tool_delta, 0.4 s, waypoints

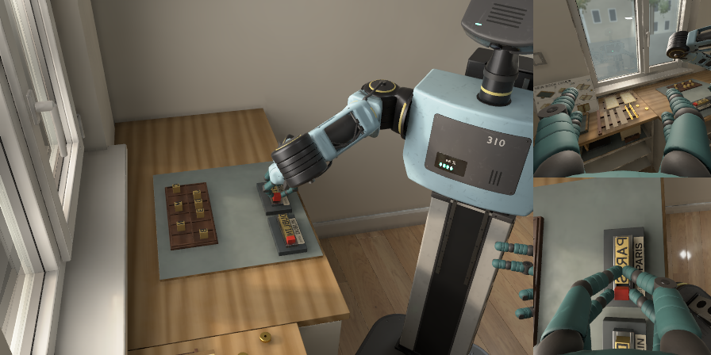R 29 968 1300, -20 89 41, 97 12 20, 0, tips 19 -6 131, 19 7 130, -19 17 130, -19 -18 131. L 408 662 639, -99 7 8, 9 14 99, 112, tips 19 66 131, 19 -66 131, -19 -66 131, -19 66 131. Base. Camera 1039, 0 58 81, 100 0 0

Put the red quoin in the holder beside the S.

R501501503504500500500t500502499i500496499m500496499r500504499 L500500500 B500500500
